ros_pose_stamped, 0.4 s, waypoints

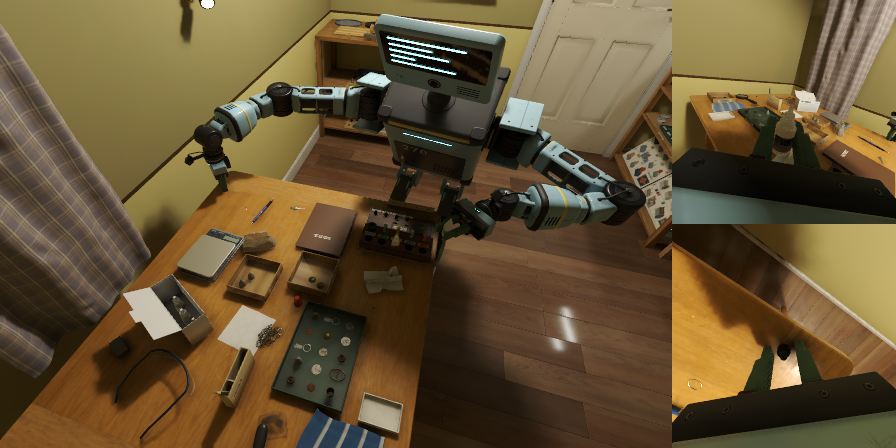R 519 -652 12, 0 0 -100, -55 -84 0, 30. L 548 159 194, 83 -56 0, -56 -83 -2, 23. Base. Camera 1201 191 843, -61 -32 -72, -46 89 0
right_pose: {position: {x: 0.5195, y: -0.6518, z: 0.0121}, orientation: {x: 0.958, y: -0.287, z: 0.001, w: 0.001}}
right_gripper: {position: 0.0300}
left_pose: {position: {x: 0.5477, y: 0.1588, z: 0.1937}, orientation: {x: 0.674, y: -0.212, z: 0.679, w: 0.202}}
left_gripper: {position: 0.0227}
base: {forward: 0.0000, left: 0.0000, turn_left: 0.000}

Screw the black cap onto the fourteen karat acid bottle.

right_pose: {position: {x: 0.5195, y: -0.6516, z: 0.0131}, orientation: {x: 0.958, y: -0.287, z: -0.001, w: 0.002}}
right_gripper: {position: 0.0111}
left_pose: {position: {x: 0.5478, y: 0.1545, z: 0.1974}, orientation: {x: 0.673, y: -0.215, z: 0.677, w: 0.204}}
left_gripper: {position: 0.0216}
base: {forward: 0.0000, left: 0.0002, turn_left: 0.000}
